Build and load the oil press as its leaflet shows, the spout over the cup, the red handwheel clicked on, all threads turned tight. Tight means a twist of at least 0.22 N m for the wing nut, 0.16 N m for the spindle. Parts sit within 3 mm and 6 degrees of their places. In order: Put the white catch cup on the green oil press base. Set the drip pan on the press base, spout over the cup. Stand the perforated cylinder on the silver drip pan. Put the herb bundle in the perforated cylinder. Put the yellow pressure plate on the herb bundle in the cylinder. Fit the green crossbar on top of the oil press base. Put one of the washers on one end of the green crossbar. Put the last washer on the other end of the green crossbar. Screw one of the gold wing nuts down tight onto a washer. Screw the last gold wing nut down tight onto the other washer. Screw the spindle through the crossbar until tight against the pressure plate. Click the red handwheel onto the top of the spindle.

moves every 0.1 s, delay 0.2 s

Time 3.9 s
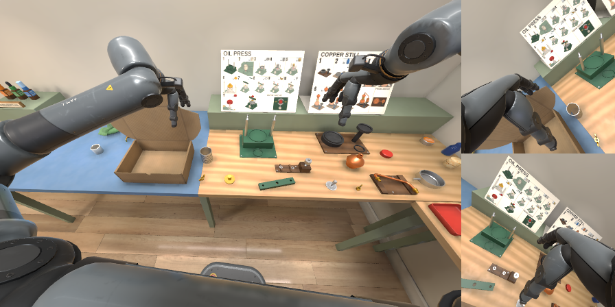C550 R577565348500600500511500599096t517487622i529606624m506607625r482607621e625540254 L456579364500600500489500401096t517513622i529394623m506393625r482393621e385557284

hold
R499500500
R494501500500500503500
R487502499500500507500
R478502498500500511500e500502501
R468502497500500515500e499501503
R460501496500500520500e500502501
R453499494498501525500e500504502
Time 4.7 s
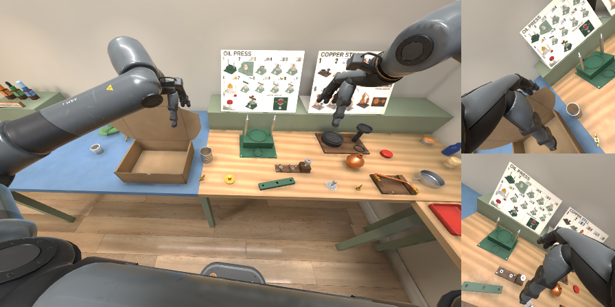C550 R571566348490599500511501599096t517487622i529606624m506607625r482607621e625541254 L456579364500600500489500401096t517513622i529394623m506393625r482393621e385557284

R447496491496502530500e499505504
R442491488493503534500e499506505
R440485485489505539500e499508505
R440479483485507543500e499508504
R444472483479510546500e500508503
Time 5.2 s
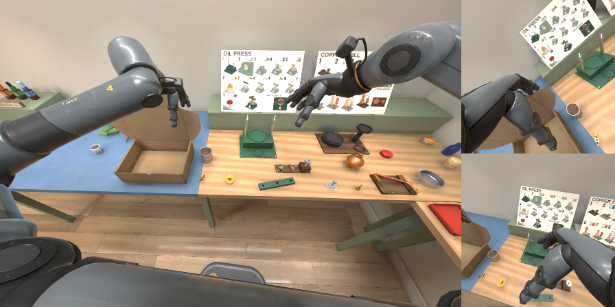C550 R543564343444583495511513599096t517487622i529606623m506607625r482607621e625543257 L456579364500600500489500401096t517513622i529394623m506393625r482393621e385557284

R451465486473511549500e500510504
R460461490467513551500e500511504
R471461497461515552500e499512504
R482465506455516553500e499511504
R493474515449517553500e499512506
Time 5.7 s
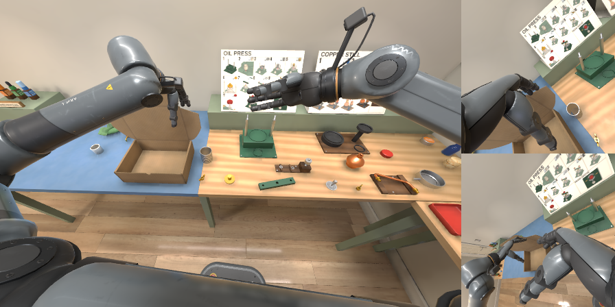C550 R513545335401507492498559581096t517487622i529606623m506607625r482607621e624547259 L456579364500600500489500401096t517513622i529394623m506393625r482393621e385557284

R503486524445518552500e498512506
R510498530442518551500
R516507532442519548500
R519512529445519546500
R519512524449519544500e497501507
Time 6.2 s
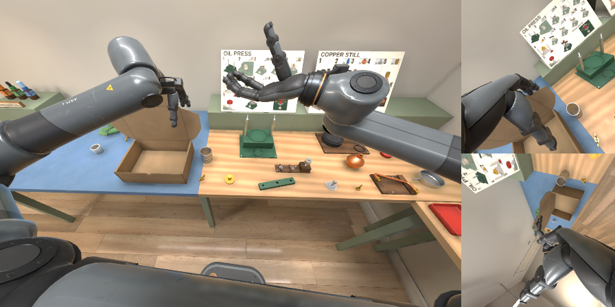C550 R512531347439442554439578515096t517487622i529606623m506607625r482607621e623554262 L456579364500600500489500401096t517513622i529394623m506393625r482393621e385557284

R518513519453519542500e496495509
R517513513456520540500e495496510
R514516506458520539500e496497508
R511518500461521538500e496496508
R509521495463522536500e496496508
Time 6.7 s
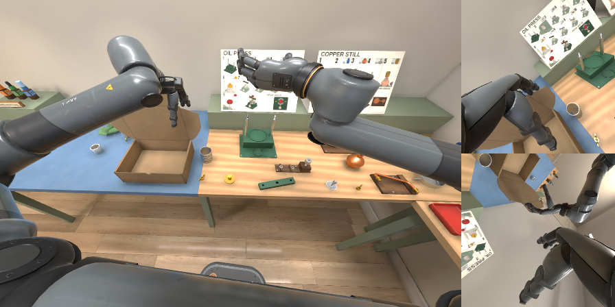C550 R524540361500498600400509500096t517487622i529606623m506607625r482607621e621554267 L456579364500600500489500401096t517513622i529394623m506393625r482393621e385557284

R506523490465523533500e496496508
R504522486467523530500e495496509
R503522483469523527500e496496507
R503521481472523523500e496495507
R503519479475524520500e496495507
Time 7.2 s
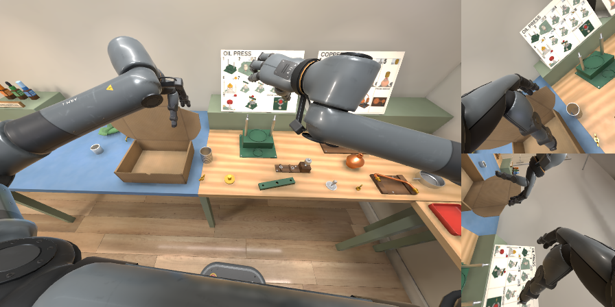C550 R529554357516568572422464551096t517487622i529606623m506607625r482607621e619552271 L456579364500600500489500401096t517513622i529394623m506393625r482393621e385557284

R503516479477523517500e496496507
R502515479480522513500e496495507
R502513479483521510500
R503510481485519508500
R504508483487517507500
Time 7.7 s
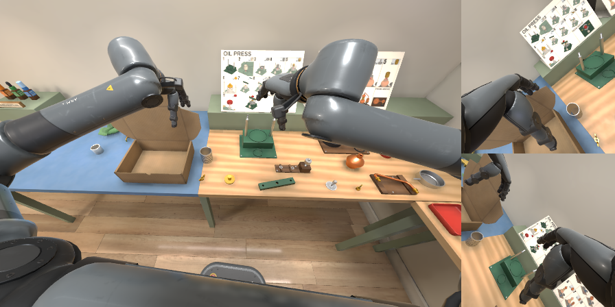C550 R530565345508595531462474589096t517487622i529606623m506607625r482607621e617550275 L456579364500600500489500401096t517513622i529394623m506393625r482393621e385558284

R504507485490514505500
R503506487492512503500e499494502
R502504490494510502500e499494502
R502502492496507501500e498499502
R501502495497504500500e499500502
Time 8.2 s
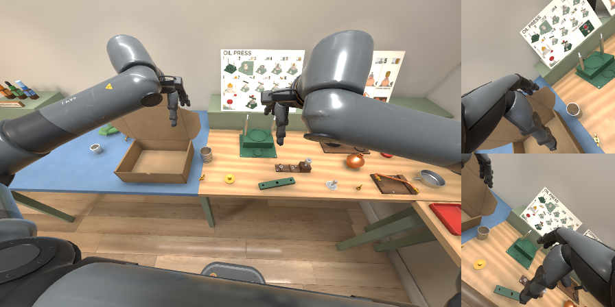C550 R532570334501600505497495600096t517487622i529606623m506607625r482607621e615549277 L456579364500600500489500401096t517513622i529394623m506393625r482393621e385557284

R501501498498502500500
hold
hold
hold
hold
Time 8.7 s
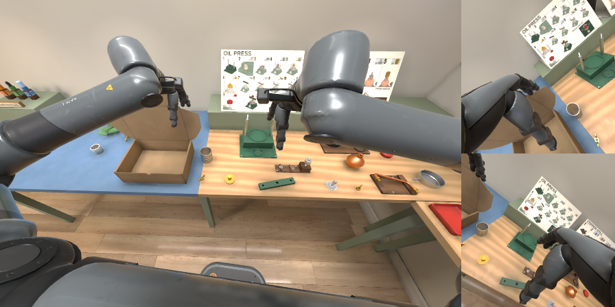C550 R532571332500600500505500600096t517487622i529606623m506607625r482607621e615548277 L456579364500600500489500401096t517513622i529394623m506393625r482393621e385557284

Lr501508501
Lr503537497
Lr505562472
Lr504555453
Lr501527452
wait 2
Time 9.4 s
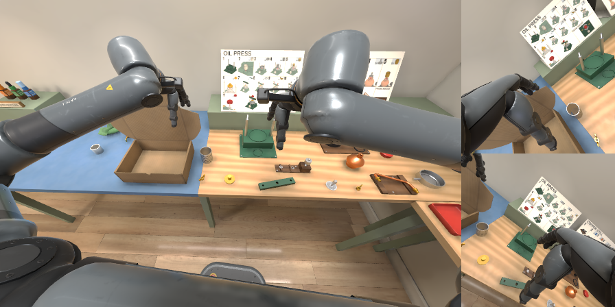C550 R532571332500600500505500600096t517487622i529606623m506607625r482607621e615548277 L456579364500600500489500401096t517513622i529394623m506393625r487454596e385557284

Lr500500497
hold
Rr501492501 Lr500500499
Rr503463497
Rr505438472
Rr504447451
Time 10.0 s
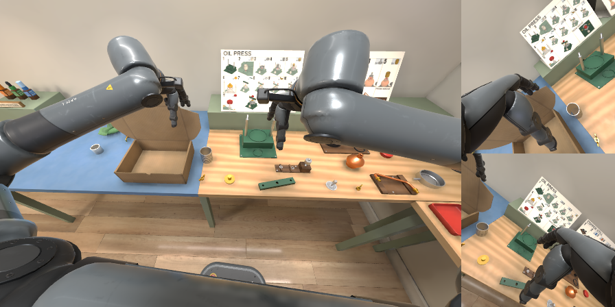C550 R532571332500600500505500600096t517487622i529606623m506607625r482605621e615548277 L456579364500600500489500401096t517513622i529394623m506393625r487460567e385557284

Rr502473455
Rr500494476
hold
Rr500500494
L497501498t500495502i499505501m500506500
